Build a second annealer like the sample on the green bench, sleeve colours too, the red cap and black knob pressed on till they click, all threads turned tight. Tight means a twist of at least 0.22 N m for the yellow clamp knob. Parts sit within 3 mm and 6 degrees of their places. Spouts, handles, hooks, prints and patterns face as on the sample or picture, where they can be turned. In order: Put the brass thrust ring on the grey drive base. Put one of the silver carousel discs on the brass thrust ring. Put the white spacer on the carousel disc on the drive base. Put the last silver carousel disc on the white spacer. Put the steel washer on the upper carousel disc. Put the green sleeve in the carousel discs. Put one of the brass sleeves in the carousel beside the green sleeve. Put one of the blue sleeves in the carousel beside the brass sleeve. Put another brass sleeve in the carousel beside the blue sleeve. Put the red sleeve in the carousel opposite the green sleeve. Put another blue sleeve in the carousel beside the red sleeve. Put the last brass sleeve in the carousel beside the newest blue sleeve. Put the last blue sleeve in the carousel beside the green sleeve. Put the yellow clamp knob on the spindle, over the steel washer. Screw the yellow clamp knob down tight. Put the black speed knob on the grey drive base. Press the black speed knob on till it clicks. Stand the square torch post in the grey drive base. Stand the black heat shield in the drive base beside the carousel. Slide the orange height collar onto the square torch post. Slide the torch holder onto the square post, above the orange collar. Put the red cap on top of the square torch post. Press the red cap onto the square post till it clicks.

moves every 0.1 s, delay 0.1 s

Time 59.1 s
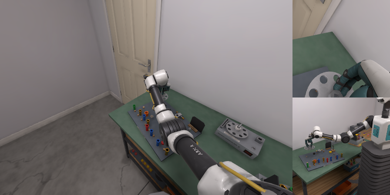C538 R528624419499600500538500592022t515523625i525561626m506559625r490543556l478541551e525597319 E478538

B501501431
B500501425
B500501420
B501501418
B501501417
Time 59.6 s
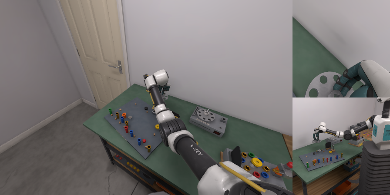C538 R528623419499600500538501592022t515523625i525561626m506559625r490543556l478541551e524597319 E478538

B501501417
B500501421
Ri497487496m500494498 B500501426
B500501434
B501501442
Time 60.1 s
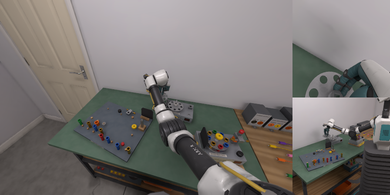C538 R527623419499600500538501592022t514523625i525561626m506560625r490543556l478541551e524597319 E478538

B501501451
B501501462
B500500473
B500500487
hold
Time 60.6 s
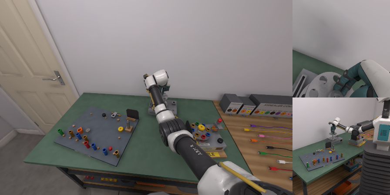C538 R527624419499600500538501592022t514523625i524561627m506560626r490543556l478541551e526596319 E478538

hold
hold
R499499499501502500500
R499501500501503500500
R498505500502506500500
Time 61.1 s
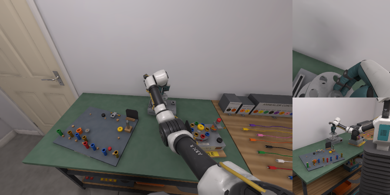C538 R527624419499600500539500592022t514523625i524561627m506560626r490543556l478541551e526597319 E478538

R497508501502507500500
R497512500502505500500
R498514499t504520495i497487495m500493497
R500513498
R500510498
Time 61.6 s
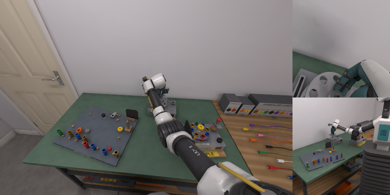C538 R527629420499600502546498589022t514523625i524561627m506560626r490543556l478541551e525597318 E478538

R500507498
R499505499
hold
hold
hold
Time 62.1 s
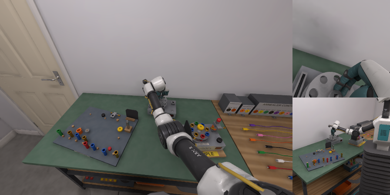C538 R527633420499600502546498589022t515523625i524561626m506559625r490543556l478541551e525598317 E478538

hold
R499500498
R499502498
R499503498
R498503499
R498502499
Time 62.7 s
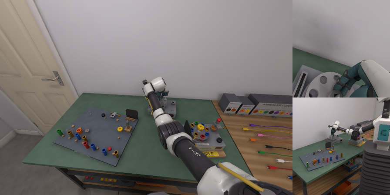C538 R527634420499600502546498589022t515523625i524561626m506560625r490543556l478541551e525599317 E478538

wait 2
Rt502515497i498490497m500495498
Rt501505499i499497499m500498499
R499498498500499500500t500499500i500501500m500501500
Rt500497500i500503500m500503500
R499493498500500500500t501495500i500505500m500505500
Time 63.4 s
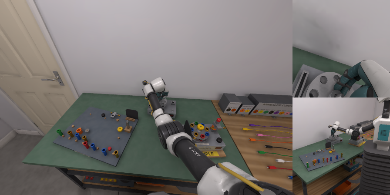C538 R526635420499600502545498589025t514522625i524562626m506561626r490543556l478541551e524599317 E478538

R499486498t501492500i500513499m500513500r500498504l500500503
R499473498501501500500t501496500i500510499m500511499l500499503
R498464496500499500500t501501499i500506499m500506499r500498507l501498506
R491465488500494500500t500504500m500502500r500500504
R482474478499488500500r500500504l500500503
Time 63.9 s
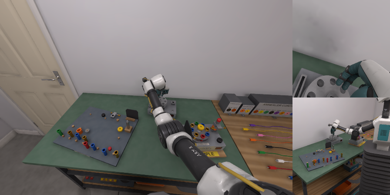C538 R526628420499600503545498589043t515516624i524574625m506574625r490541560l478540555e525598318 E478538

R473491469499484499500t500502500l500500502
R470501466499482499500r500500502
R469509465499481500500
R470510466499481500500r500499501l501500501
R472510468499482500500r500499501
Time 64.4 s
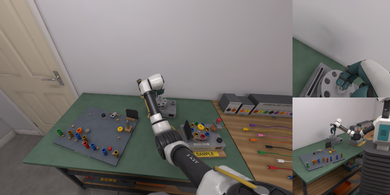C538 R515624407500600502522498597039t515520624i524574625m506574625r490541565l478539559e522607310 E478538

R476509472499485499500
R482506479499489500500
R488503486499493500500
R494501493
hold
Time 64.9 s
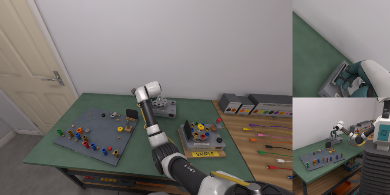C538 R505628396500600500500500600039t515520624i524574625m506574625r490540566l479539559e519615302 E478538

R499498499500499500500
hold
hold
hold
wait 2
R500498499
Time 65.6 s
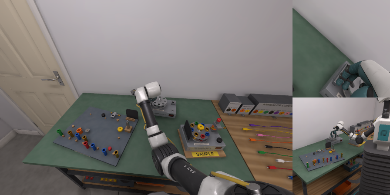C538 R505628396500600500499500600039t515520624i524574625m506574625r490540566l479539559e519615301 E478538

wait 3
B500500502
B500500511
B500500524
B500500537
B500500549
B499499560
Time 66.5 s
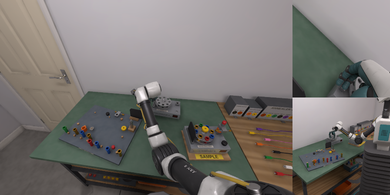C538 R505628396500600500499500600039t515520624i524574625m506574625r490540566l479539559e519615301 E478538

B499499569
R500498498 B500500576
B500500579
B500500581
B499499581
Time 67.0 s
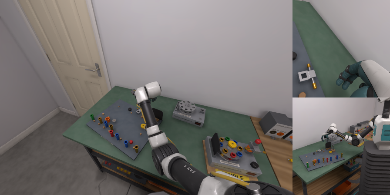C538 R505628396500600500499500600039t515520624i524574625m506574625r490540566l479539559e519615301 E478538

B499499580
B499500573
B500500568
B500500559
B500499548
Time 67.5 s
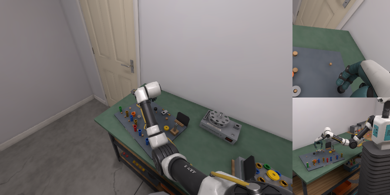C538 R505628396500600500499500600039t515520624i524574625m506574625r490540566l479539559e519615301 E478538

B500500536
B500500523
B500500510
hold
hold
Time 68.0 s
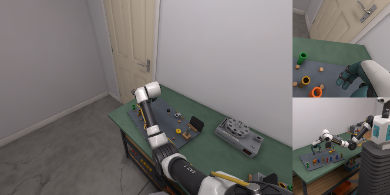C538 R505628396500600500499500600039t515520624i524574625m506574625r490540566l479539559e519615301 E478538

hold
hold
hold
R501503498
R504510498500501500500
R509522498500502500500
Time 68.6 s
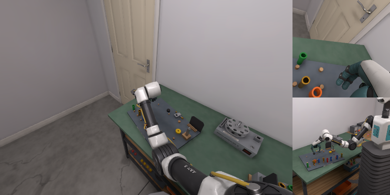C538 R505628396500600500499500600039t515520624i524574625m506574625r490540566l479539559e519615301 E478538

R512530498500502500500
R512533498500502500500
R508529499
R503526499
R500525499
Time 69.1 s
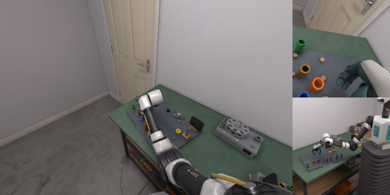C538 R509642395500600500501500600039t515520624i524574625m506574625r490540566l479539559e524619297 E478538

R499525498
R500524498
R500520498
R500515499
hold
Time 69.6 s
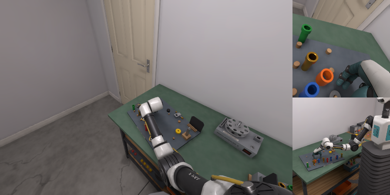C538 R510654395500600500501500600039t515520624i524574625m506574625r490540566l479539559e525622294 E478538

R499503499
hold
hold
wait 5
Rt500505500i500495500m500495500
R499498499
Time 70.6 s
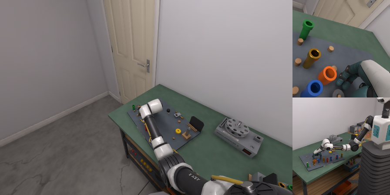C538 R510656395500600500501500600039t515520624i524574625m506574625r490540566l479539559e525622294 E478538

Ri500495500m500494500
Rt500504500i500495500m500494500
Ri500495500m500494500
Rt500504500i500495500m500494500
Rt500499500i500495500m500499500
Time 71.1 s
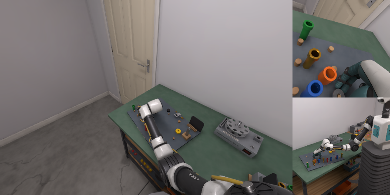C538 R510656396500600500501500600025t515526624i524566625m506566626r490540566l479539559e525622294 E478538

Ri500495500
Rt500505499i500499500m500497499
Rt501511498i499499499m500495498r500501498l500500498
Rt501508499i499501499m500496499r500500497
Ri499498499r500500497l500500497
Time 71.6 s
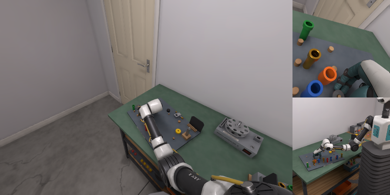C538 R510656396500600500501500600023t515526624i524563626m507564626r490540565l479539559e525622294 E478538

R500494498r500500497
R500489498r500500497l501500498
R501480501t500507498m500495498r500500497l501501498
R504470506r500501498l500501498
R510462514500497500500r500501498l500501498
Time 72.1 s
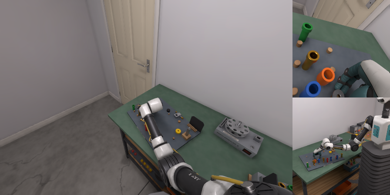C538 R510653395500600500502500600022t515527625i523564625m507564626r490540561l479540555e525621294 E478538

R517461525500495500500
R523463533500493500500r500501498l500501498
R525464536500493500500i500497499
R524466534500493500500t500508498
R522468531500493500500r499501499
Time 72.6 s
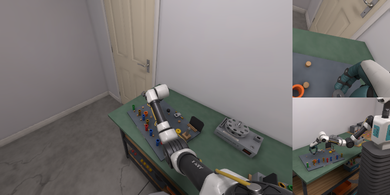C538 R517639406500600500495500600022t515527624i524563625m507564626r490541558l479541553e531612308 E478538

R518474524501495500500
R512481516501497500500t500509498m499495498l500500499
R507489509501498500500r500501499
R502494503
hold
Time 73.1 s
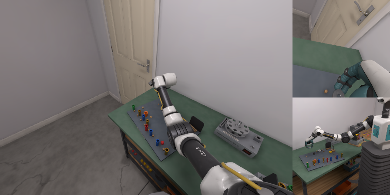C538 R526627418500600499486500599022t515527624i524563625m506564626r490542557l478542552e534600318 E478538

hold
hold
hold
B500500494
B500500483
B500500469
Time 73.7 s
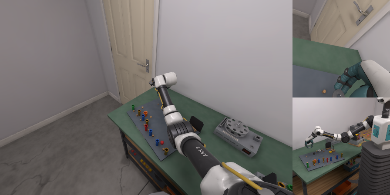C538 R526627419500600500486500599022t515527624i524563625m506564626r490543556l478542551e534600318 E478538

B500500457
B501500445
B501500436
B501500428
B500500422
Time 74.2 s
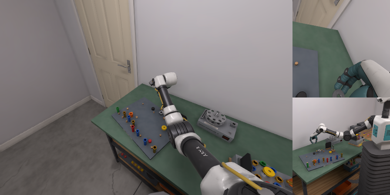C538 R526627419500600500486500599022t515527624i524563625m506564626r490543556l478542551e532600319 E478538

B501500419
B501500419
B501500420
R499498499 B500500424
B500500430
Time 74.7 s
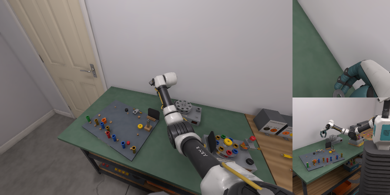C538 R526627419500600500486500599022t515527624i524563625m506564626r490543556l478542551e532600319 E478538

B500500438
B501500447
B501500459
B500500471
B500500484
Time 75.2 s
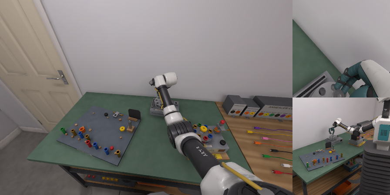C538 R526627419500600500486500599022t515527624i524563625m506564626r490543556l478542551e534600318 E478538

hold
hold
hold
R499502499 B500500500
R498506498
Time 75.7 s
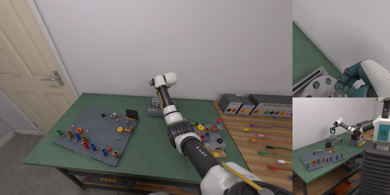C538 R526627419500600500486500599022t515527624i524563625m506564626r490543556l478542551e535599318 E478538

R498508498
R498507498
R499506499
R499505498
R499502498
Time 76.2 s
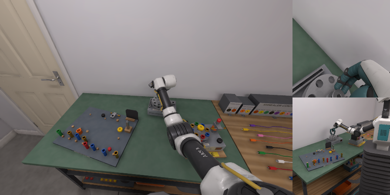C538 R526631419500600500486500599022t515527624i524563625m506564626r490543556l478542551e534601317 E478538

hold
hold
R499501499
R499503499
R499505498
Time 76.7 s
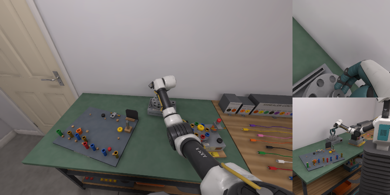C538 R525632419500600500486500599022t515527624i524563625m506564626r490543556l478542551e534601317 E478538

R499505498
hold
Ri499497499m500494497
hold
hold
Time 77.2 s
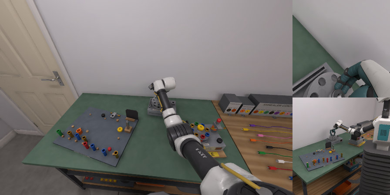C538 R525634419500600500486500599022t515527624i524563625m506564625r490543556l478542551e534601317 E478538

R499499498500499500500t501504500i500498500m500497500
Rt500501500i501500500m500500501
R499499498500499500500t500498500i500502500m500502500
R499498499t500496500i500504500m500504500
R499492499t500494500i500508500m500508500r500499502l500499501
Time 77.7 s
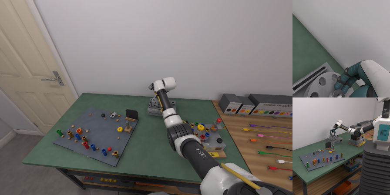C538 R525634419500600500485500599025t514525624i524564625m506566625r490543556l478542551e534602317 E478538

R499482499t500499500i500503500m500503500r500500503l500499504
R497467497t501500500i500503500m500502500r500500504l500499503
R494461495500498500500r500500504
R486481490500494500500r500497504l501498503
R479510487500490500500r500498504
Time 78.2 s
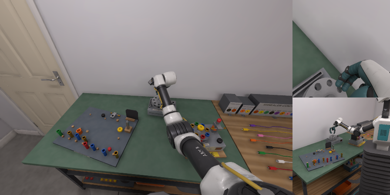C538 R524624418500600500483500599033t515523624i524570625m506570625r490542561l478540554e534600318 E478538

R480527487500491500500r500498503l501499503
R487521492500494500500r500500502
R494510496r500500502l500500502
hold
hold
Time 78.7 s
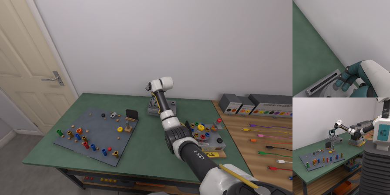C538 R518632414500600500473500596033t515523624i524571625m506571625r490540565l479539558e532604315 E478538

hold
B500500502
B500500509
B500500520
B500500531
B500500542
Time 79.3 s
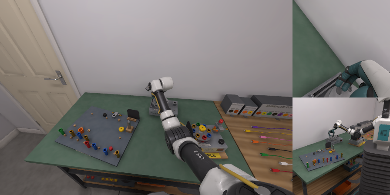C538 R517632414500600500473500596033t515523624i524571625m506571625r490540566l478538559e532604315 E478538

B500500552
B500500560
B499500567
B499500573
B499499580
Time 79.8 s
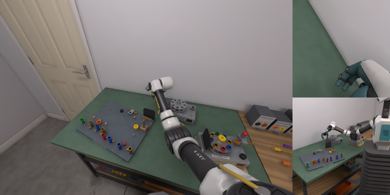C538 R517632414500600500473500596033t515523624i524571625m506571625r490540566l478538559e530604315 E478538

B500499584
B500500585
B500500584
B500500584
B500500582
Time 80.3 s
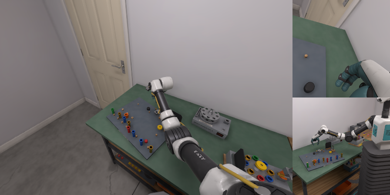C538 R517632414500600500473500596033t515523624i524571625m506571625r490540566l478538559e532604315 E478538

B499500578
B499500572
B499499566
B500499557
B500500549
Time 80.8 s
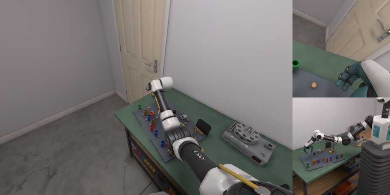C538 R517632414500600500473500596033t515523624i524571625m506571625r490540566l478538559e530604315 E478538

B500500538
B500500527
B500500517
hold
hold
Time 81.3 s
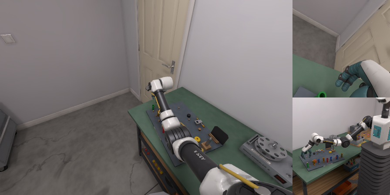C538 R518632414500600500473500596033t515523624i524571625m506571625r490540566l478538559e532604315 E478538

hold
hold
hold
hold
R497503499
R496509500
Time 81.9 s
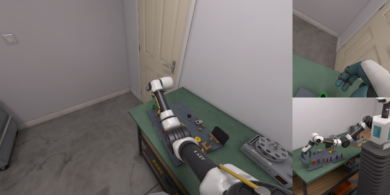C538 R518632414500600500473500596033t515523624i524571625m506571625r490540566l478538559e532604315 E478538

R494518500500499500500
R493522501
R494525500
R497523500
R499520499
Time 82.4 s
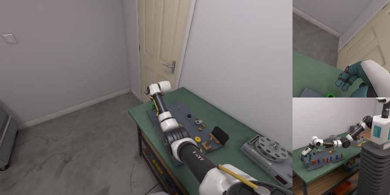C538 R515641415500600500472500596033t515523624i524571625m506571625r490540566l478538559e530604314 E478538

R500515499
R499508498
hold
R499498498
hold
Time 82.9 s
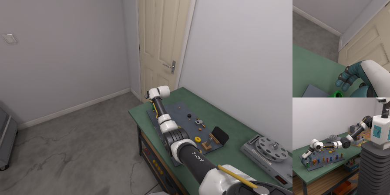C538 R515648415500600500472500596033t515523624i524571625m506571625r490540566l478538559e530605313 E478538

hold
Rt500505500i500496500m501495500
hold
Rt500505500i500496500m500495500
Rt500504500i500496500m500495500
Rt500504500i500496500m500495500
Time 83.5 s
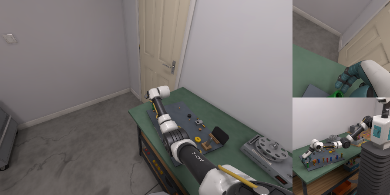C538 R515648415500600500472500596024t515527624i524567625m507566625r490540566l478538559e530605313 E478538

Rt500504500i500496500m500495500
Rt500499500i500495500m500499500
Ri500495500
Ri500495500
Rt500508498i499499499m500496498r500500499l501501500
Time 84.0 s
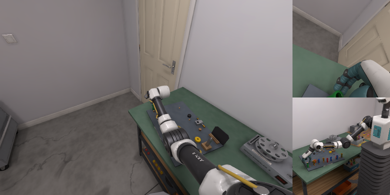C538 R515647415500600500472500596018t515528625i524560626m506562626r490540566l478538559e530605313 E478538

Rt501514497i499499499m500494498r500500497l501501498
Rt501510498i499500499m500496499
Ri499497499r500500497l501500497
Rt501509498i499495499m499494498r500500497
R500495499i499495498r500500497l500500498
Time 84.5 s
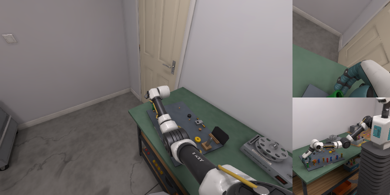C538 R515647415500600500472500596016t516531624i524562625m507561626r490540563l479539556e530605313 E478538

R500490499r500500497l500500498
R501479499500499500500t500510497r500500497l500500498
R503468499t500511497l500501498
R511459501500498500500r500501497l500501498
R522455503500497500500m500494497l500501498
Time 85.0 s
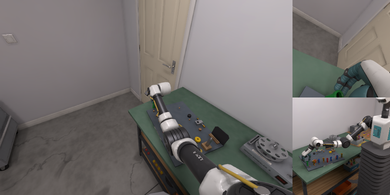C538 R516640415500600500471500596015t516531624i524561625m506561626r490540559l479540553e531605314 E478538

R529456505500496500500t500511497i499495499
R530461504500496500500r500501499l500501499
R524468503500496500500
R516477502500497500500
R508486501r499501499
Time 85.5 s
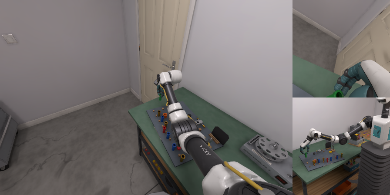C538 R528623418500600500466500594015t515531624i523561625m506560625r490542557l478541551e539598319 E478538

R504493499
hold
hold
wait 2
B499499494
B498497483
